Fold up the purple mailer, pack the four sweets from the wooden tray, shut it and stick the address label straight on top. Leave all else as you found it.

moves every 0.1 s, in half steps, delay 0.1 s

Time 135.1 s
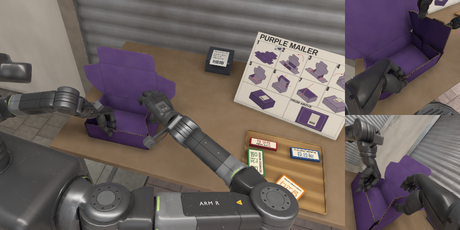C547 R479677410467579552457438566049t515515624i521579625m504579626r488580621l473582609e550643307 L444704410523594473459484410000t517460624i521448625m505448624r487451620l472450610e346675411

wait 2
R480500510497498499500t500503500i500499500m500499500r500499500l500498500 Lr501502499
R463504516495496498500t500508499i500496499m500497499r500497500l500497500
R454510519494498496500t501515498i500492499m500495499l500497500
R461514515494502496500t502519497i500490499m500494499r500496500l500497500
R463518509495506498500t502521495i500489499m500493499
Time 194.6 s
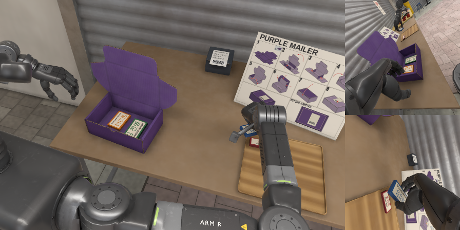C547 R564683399539590517459500591037t516522624i521576626m504573626r487568621l473570609e550639293 L404676428518598499402518501052t515487624i521420625m504420625r488419621l472417609e306653396

R378496511500464500500
R376498512500464500500
R378498511498464501500t502530490i499479495m501488496
R378496511501462502500t502526493i499481496m501489496
R379496513501462502500
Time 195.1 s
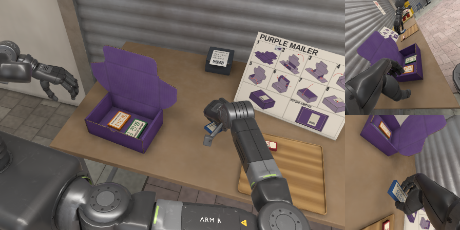C547 R534683403532591528433501574037t516522624i521576626m504573626r487568621l473570609e551639298 L404676428518598499402518501052t515487624i521420625m504420625r488419621l472417609e306653396

R380498510501464502500
R380498510500464500500
R380496510500464500500e497504561
R381496512500466500500e495502568
R381496512501472502500
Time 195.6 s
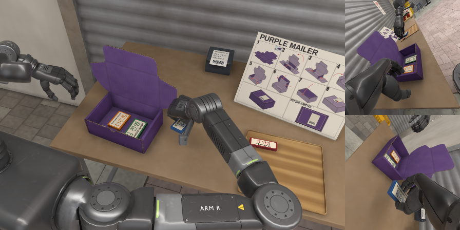C547 R504682406522590537413500550038t516521624i521575626m504573625r487568621l473570609e550641311 L404676428518598499402518501052t515487624i521420625m504420625r488419621l472417609e306653396

R381502519501482502500
R384506526
R386514538
R395524545
R413546547500500500500t501527492i499482496e457526591
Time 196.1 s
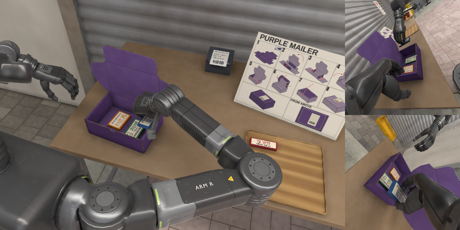C547 R476684413517591539408500540038t516521624i521575626m504573625r487568621l473570609e544645335 L404676428518598499402518501052t515487624i521420625m504420625r488419621l472417609e306653396

R434572541t502531490i499480495m500489496e459536568
R462598529t502535488i499478494m500487496e468550540
R483606517t503539485i499476493m501486495e478558515
R498580507t503538485e489542500
R503544501
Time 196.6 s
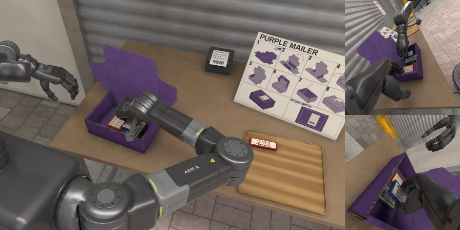C547 R463705421517591538408501540037t516522624i520575626m504573625r487568621l473570609e536655344 L404677428518598499402518501052t515487624i521420625m504420625r488419621l472417609e306653396

R503520497
R501514497t501527492i500482496m500490497
R502510499t500509498i500494499m500496499
R502504499t500499500i500501500m500501500r500501500l500501500
Rt500499500r500502500l500502500
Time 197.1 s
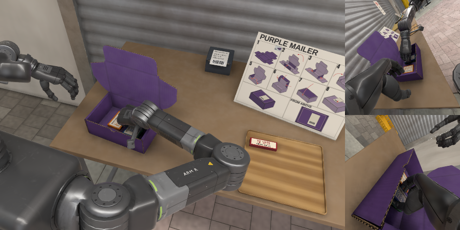C547 R464710422517591539408500540039t516521624i520576626m504573625r487568621l473570609e536657344 L404676428518598499402518500052t515487624i521420625m504420625r488419621l472417609e306653396

Rt500499500i500501500m500503500r500503500l500503500
Rt500498500i500502500m500503500r500503500l500503500
Rt500494500i500505500m500507500r500507500l500507500
Rt500490500i500508500m500508500r500512500l500510500
Rt499493500i500504500m500505500
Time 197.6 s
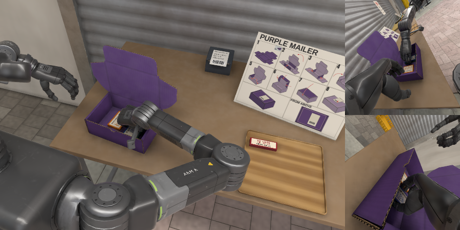C547 R464710422517591539408500540049t516516624i520582626m504579625r487575621l473577609e536657344 L404677428518598499402518501052t515487624i521420625m504420625r488419621l472417609e306653396

Ri501500500l500506500
Rt499500500i500497500
hold
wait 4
R500492496
R502458493
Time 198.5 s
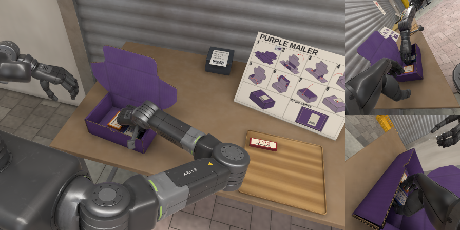C547 R464710422517591539408500540056t515511624i521582626m504582625r487583621l473585609e536657344 L404677428518598499402518501052t515487624i521420625m504420625r488419621l472417609e306653396

R503420490
R504396488
R512400485498502501500t500498500i500502500m500502500r500502500l499502500
R538424471498514505500
R569450455495528508500
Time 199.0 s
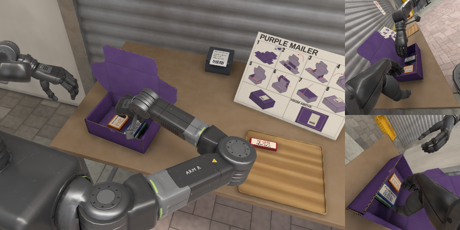C547 R465691419517591538409500541058t515510624i521583626m504583625r487584621l472586609e540647341 L404676428518598499402518501052t515487624i521420625m504420625r488419621l472417609e306653396

R593468446493536511500e546478406
R601474450494538513500e538478403
R604482464496538512500e531482405
R606490476493538511500
R610496485493536511500
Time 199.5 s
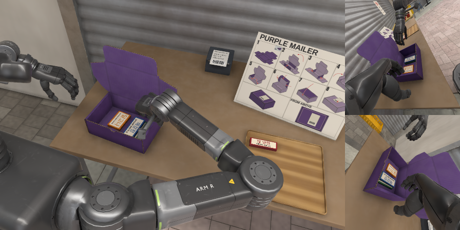C547 R488684408519594529426494567060t515509624i521584626m504584625r487585621l472587609e549643319 L404676428518598499402518501052t515487624i521420625m504420625r488419621l472417609e306653396

R612498491493536511500
R612500492495536510500
R611500493493538511500
R611500493493538511500
R611498495493538511500
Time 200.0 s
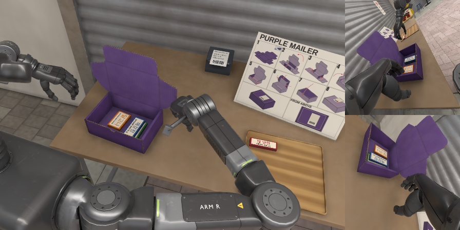C547 R515684406516597518451492587060t515509624i521584626m504584625r487585621l472587609e551641304 L404676428518598499402518501052t515487624i521420625m504420625r488419621l472417609e306653396

R612500492495538510500
R612500492495538510500
R612500492495538510500e500490483
R611498495495536510500e500490489
R613498494495536510500
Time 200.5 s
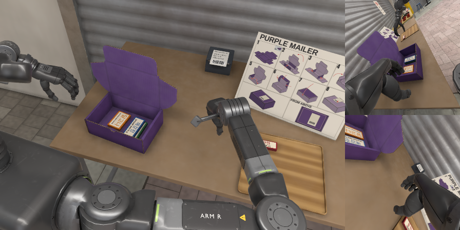C547 R543685404511599509482493598060t515509624i521584626m504584625r487585621l472587609e551640299 L404676428518598499402518501052t515487624i521420625m504420625r488419621l472417609e306653396

R611500493493536511500
R611500493493538511500
R611500493495538510500
R612504492495536508500
R605516495495530508500
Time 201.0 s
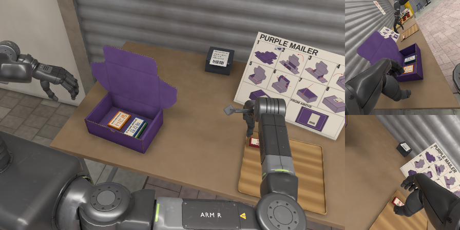C547 R571685402503600502514498599060t515509624i521584626m504584625r487585621l472587609e551640302 L404676428518598499402518501052t515487624i521420625m504420625r488419621l472417609e306653396

R582546502498520505500
R550572509
R522558507
Re501500508
hold
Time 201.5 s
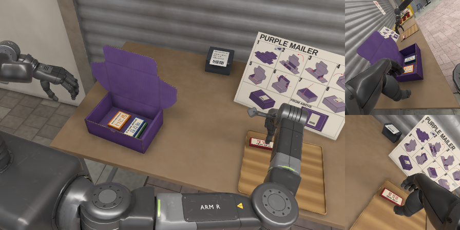C547 R585697403499600500525500597060t515509624i521584626m504584625r487585621l472587609e550644308 L404677428518598499402518501052t515487624i521420625m504420625r488419621l472417609e306653396

R497494499
R497498499499500498500
hold
hold
hold
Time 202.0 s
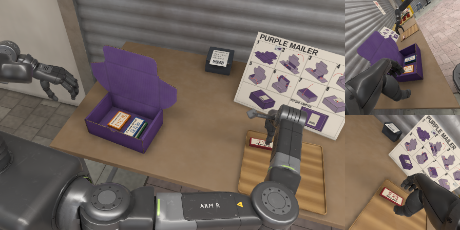C547 R585697403500600500525500597060t515509624i521584626m504584625r487585621l472587609e550643308 L404676428518598499402518501052t515487624i521420625m504420625r488419621l472417609e306653396

R495522504t500501500r500497500l500497500
R492550507t501508500i500497500m500498500
R493568509t500503500i500499500r500498500l500499500
R495566508t500505500i500498500m500498500l500500499
R494552507t500498500
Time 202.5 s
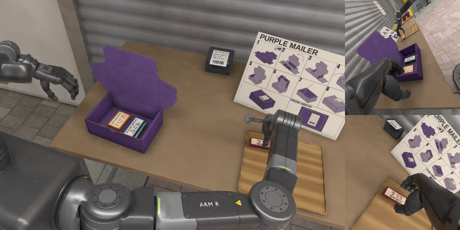C547 R585707405500600500525500597054t515514624i521582626m504583625r487582621l472584609e550647311 L404676428518598499402518501052t515487624i521420625m504420625r488419621l472417609e306653396

R496538501m500499500
R497518499
R499506498l500500501
hold
Rt500503500i500497500m500497500r500497500l500494500
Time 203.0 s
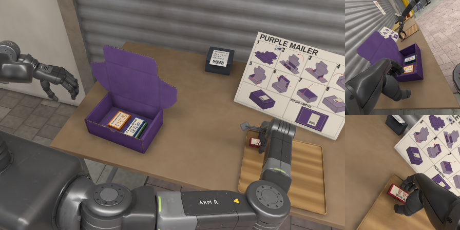C547 R584714405500600500525500597054t515512624i521581626m504582625r487582621l472584609e549649312 L404676428518598499402518501052t515487624i521420625m504420625r488419621l472417609e306653396

Rt500508500i500492500m500492500r500492500l500489500
R497498499t500512500i500488500m500488500r500488500l500489500
Rt500511500i500487500m500488500r500488500l500488500
Rt500510500i500487500m500488500r500488500l500490500
Rt500504500i500493500m500499500r500495500l500495500
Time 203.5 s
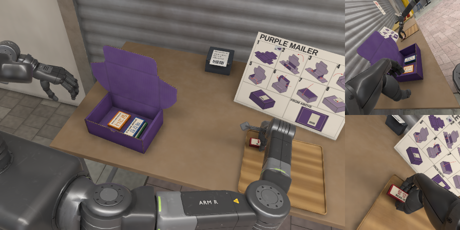C547 R584714406500600500525500597031t515523625i521569626m504569626r487569622l472568609e549649312 L404676428518598499402518501052t515487624i521420625m504420625r488419621l472417609e306653396

Rt501515496i500492497m500497498r500499500l500498500
Rt502531489i500485494m500494497r501497499l500499500
Rt504542481i500478491m500490496r501494498
Rt503540483
Rt503540482i499474491m501487495l500498500
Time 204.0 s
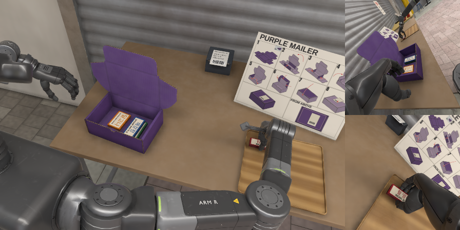C547 R584714405500600500525500597028t517525624i522568626m504568625r488567622l472564609e549649312 L404676428518598499402518501052t515487624i521420625m504420625r488419621l472417609e306653396

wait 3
Rt502538483i498475491m500488496
hold
Rt501537485i498476492r500495498
hold
R499494498t501536485i499477492m500489496
R500468500i499477492
R500440500t501535486
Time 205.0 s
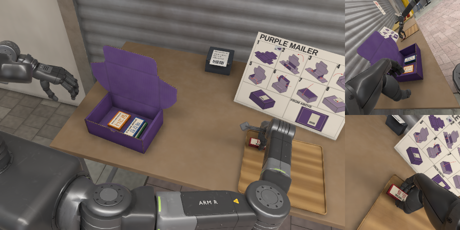C547 R584714405500600500525500597028t517525624i522568626m504567625r487567621l472563609e549649312 L404676428518598499402518501052t515487624i521420625m504420625r488419621l472417609e306653396

R500420500
R497422499
R497448499
hold
R499496498
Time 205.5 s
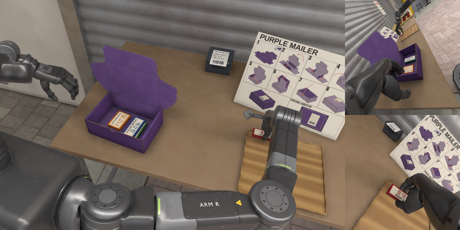C547 R584699406500600500525500597028t517525624i521568626m504567625r487567621l472563609e550645310 L404676428518598499402518501052t515487624i521420625m504420625r488419621l472417609e306653396

hold
Rt500534486i499478492r501496499
R478484498500490500500
R440464499500476500500
R408444500500464500500e503480480
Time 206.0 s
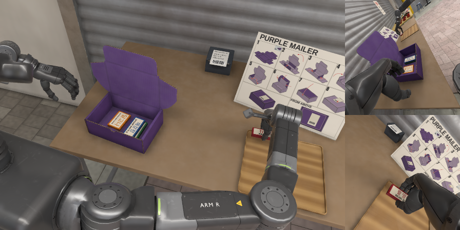C547 R580697406500600500519500598028t516524624i522567626m504567625r488567622l472563609e550644309 L404676428518598499402518501052t515487624i521420625m504420625r488419621l472417609e306653396

R394438501500460500500e502476478
R391440500500460500500t501536486
R389450501500458500500
R386460502501458502500
R382476503501458502500
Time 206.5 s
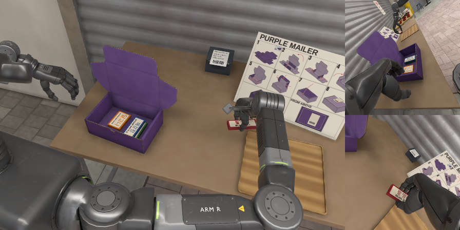C547 R554684406501600500484500599028t515525624i522567626m504567625r488567622l472563609e551640306 L404676428518598499402518501052t515487624i521420625m504420625r488419621l472417609e306653396

R380488504498460501500
R380494504498458501500
R380496504501458502500
R382496503501460502500e497500531
R379496502500460500500
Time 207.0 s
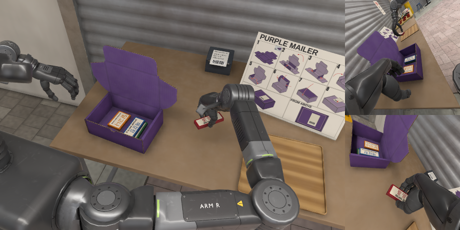C547 R525683407500600500452500587028t515525624i522567626m504567625r488567622l472563609e550642311 L404676428518598499402518501052t515487624i521420625m504420625r488419621l472417609e306653396

R379496502500460500500
R379498502500460500500
R382496503501460502500
R383496507501460502500e483506568
R384500509498458501500e477504577
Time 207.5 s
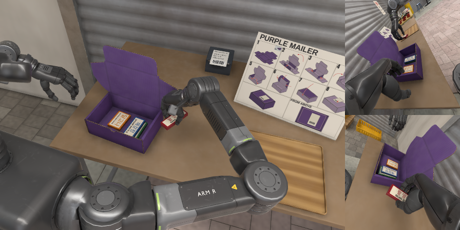C547 R495683408500600500425500566028t515524624i522567626m504567625r488567622l472563609e547643325 L404677428518598499402518501052t515487624i521420625m504420625r488419621l472417609e306653396

R385502519500460500500e468506587
R388506531500460500500e455514598
R390508543501468502500e449512598
R392512549501480502500t502535486
R395512550
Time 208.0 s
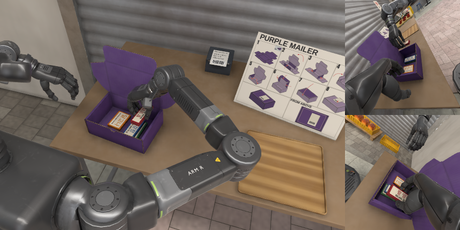C547 R468685417500600499409500541028t515524624i522567626m504567625r488567622l472563609e536645348 L404677428518598499402518501052t515487624i521420625m504420625r488419621l472417609e306653396

R397512549500498500500
R406526546
R422554542e441522554
R448584532e454538532
R476604522e469550514
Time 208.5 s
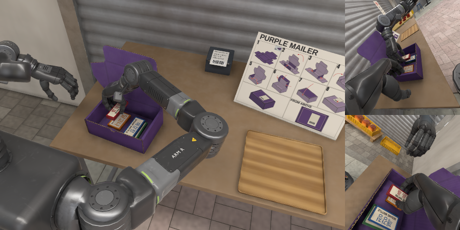C547 R446696428500600499408501540028t515524624i522567626m504567625r488567622l472563609e521650364 L404676428518598499402518501052t515487624i521420625m504420625r488419621l472417609e306653396

R495592510e484548502
R503560503
R502528499
R501516497
R501512497t501519495i499489497m500494498r500497499
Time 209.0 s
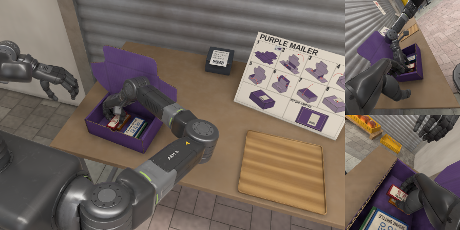C547 R445710430500600499408500540028t515524624i522567626m504567625r488567622l472563609e519658364 L404676428518598499402518501052t515487624i521420625m504420625r488419621l472417609e306653396

Rt500499500i500499500m500499500r500499500
Ri500501500m500501500r500501500l500501500
Rt500499500i500502500m500502500r500502500l500502500
Ri500502500m500503500r500503500l500503500
Rt500499500i500503500m500503500r500503500l500504500
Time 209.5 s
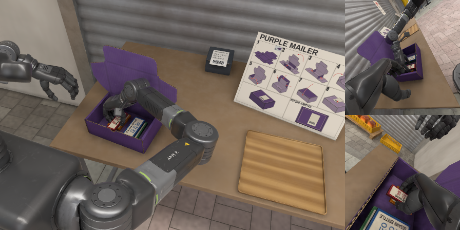C547 R445711430500600499408500540034t516521624i522570626m504570625r488569622l472565609e519658364 L404677428518598499402518501052t515487624i521420625m504420625r488419621l472417609e306653396

Rt500494500i500507500m500508500r500508500l500511500
Ri500507500r500508500l500513500
Rr500505500l500511500
Rt500499500
hold
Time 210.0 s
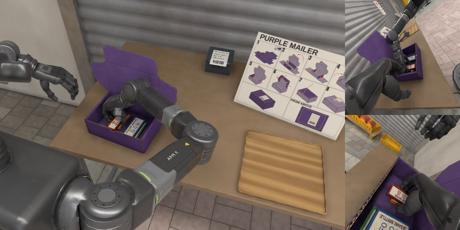C547 R446711430500600499408500540047t515516624i522577626m504578625r488578622l473580609e519658364 L404677428518598499402518501052t515487624i521420625m504420625r488419621l472417609e306653396

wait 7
R500476496
R504438492
R505404490
R506392487e515444501
R514408474500504500500t500497500i499503500m500503500r500503500l500503500e524446491
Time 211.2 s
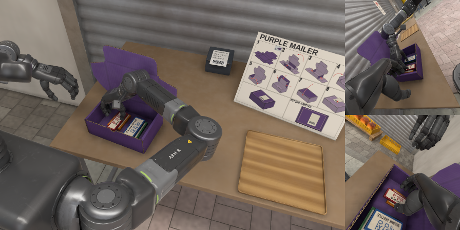C547 R446696428500600500409500540047t515516624i522577626m504578625r488578622l473580609e521651364 L404676428518598499402518501052t515487624i521420625m504420625r488419621l472417609e306653396

R529442446499510496500e543462467
R542474425496516495500e556478449
R548482416496518495500
R546484417496518495500
R544482418496518495500
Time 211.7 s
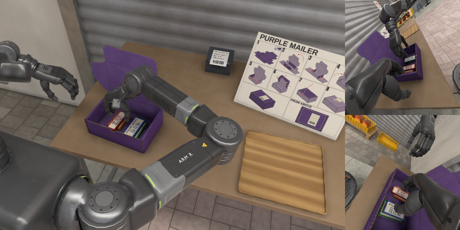C547 R455687412503600498414504551052t515513624i521580626m504580626r488580622l473583609e534644352 L404677428518598499402518501052t515487624i521420625m504420625r488419621l472417609e306653396

R544482418496520495500
R546482417496520495500
R537486433496514495500
R520492463497508497500
hold
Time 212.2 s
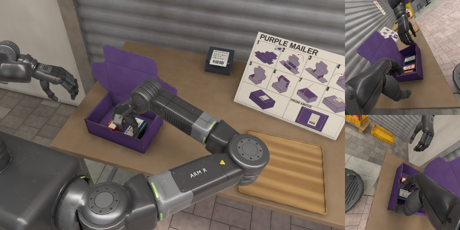C547 R465684395507600495422508562052t515513624i521580626m504580626r488580622l473583609e543641337 L404676428518598499402518501052t515487624i521420625m504420625r488419621l472417609e306653396

hold
hold
hold
hold
R504498499
R504500499
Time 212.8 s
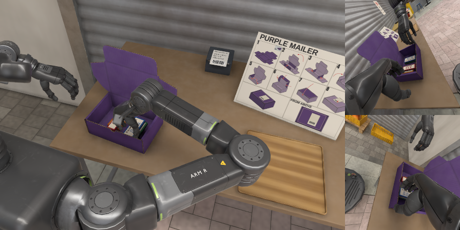C547 R464684396507600494422509563052t515513624i521580626m504580626r488580622l473583609e543641338 L404676428518598499402518501052t515487624i521420625m504420625r488419621l472417609e306653396

hold
hold
hold
R519492499499514509500 L539510473500506513500
R537488501499526515500 L577522448503514525500
R552486502497534520500 L603530432503518531500
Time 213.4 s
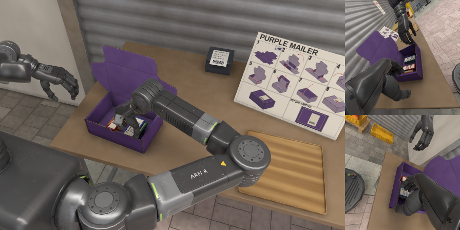C547 R466683396503600494426507567052t515513624i521580626m504580626r488580622l473583609e545641333 L408678425513599499401513503052t515487624i521420625m504420625r488419621l472417609e313656402

R552490502498536522500 L600534437503516531500
R550488503498536522500e519496437 L581556449503514525500
R548488502498536522500 L558574461502510516500
R547486500497536520500 L528564477503504507500
R547488500497536520500 L509538490
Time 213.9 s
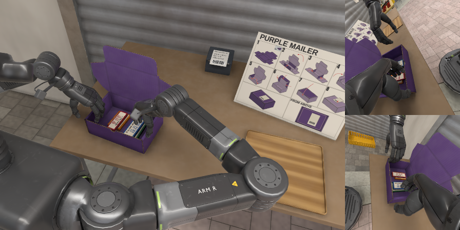C547 R478681397483598494449497586052t515513624i521580626m504580626r488580622l473583609e549641318 L427692413492600500401492515052t515487624i521420625m504420625r488419621l472417609e334663412

R549490499499536520500 L499522498
R551490498499536520500 L497516499
R550492496497536520500 L496516500
R549492499497536520500 L494514500499500503500m500498502
R548492502498536522500 L494512500m500497503
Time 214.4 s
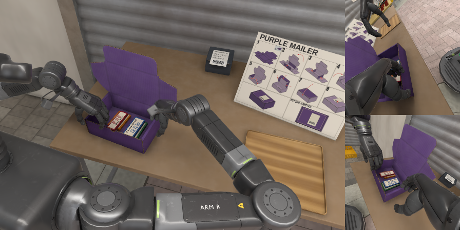C547 R490678397465593500479492597052t515513624i521580626m504580626r488580622l473583609e551641304 L428695412493600502401493515051t515487624i521420625m504422623r488419621l472417609e333664412

R548492503498534522500 Lm500496503
R548494508497534520500 Lm500495504
R545496511497536520500
R539498520497536520500 Lm499494504
R536500523497536520500 Lm499493504
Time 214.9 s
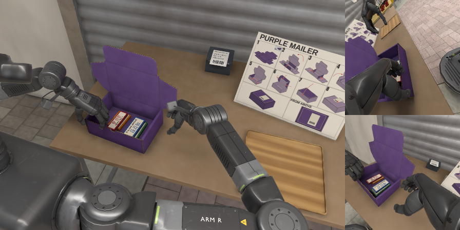C547 R501677399449586511511493599052t515513624i521580626m504580626r488580622l473583609e550640295 L428695412494600502401494515051t515487624i521420625m504422624r488419621l472417609e333664412

R531502527497536520500
R528502530499534520500 Lm500492504
R527502550499528515500 Lm500491504
R532504574498520511500e502508557
R536504597 Lm500490503
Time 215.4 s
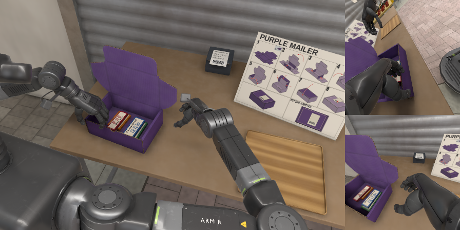C547 R509677408441577525538499593052t515513624i521580626m504580626r488580622l473583609e551642300 L428695412494600502401494515051t515487624i521420625m504422625r488419621l472417609e333664412

R537502610
R531502619 Lm499489503
R517502615
R471504594502502499500 Lm499488503
R433508566e480504572
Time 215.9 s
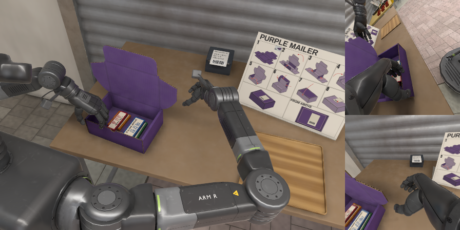C547 R516679435440576525540501592052t515513624i521580626m504580626r488580622l473583609e547646324 L428695412494600502401494515051t515487624i521420625m504422625r488419621l472417609e333664412

R437506536 Lm499487503
R469500514
Lm499487503
Lm499487503
hold
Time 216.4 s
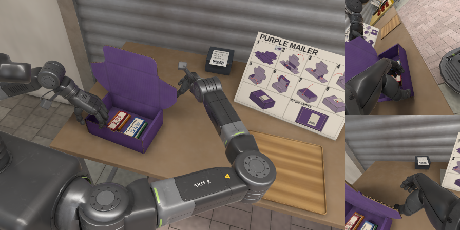C547 R506680441441576526541500591052t515513624i521580626m504580626r488580622l473583609e545646330 L428695412494600502401494515052t515487624i521420625m504421625r488419621l472417609e333664412

hold
Lm499486503
R499500503
hold
Lm499485503
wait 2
R494498479
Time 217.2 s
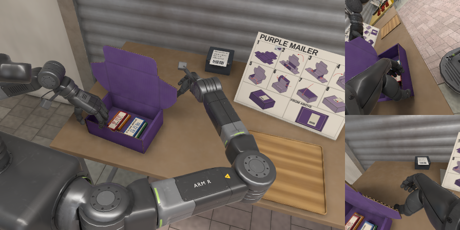C547 R506680442441576526541500591052t515513624i521580626m504580626r488580622l473583609e545646330 L428695412494600502401494515052t515487624i521420625m504421625r488419621l472417609e333664412

R490498457 Lm499484503
R483500442497500499500
R475502445498500501500
R463504452502498506500t499499500
R453504460507498512500
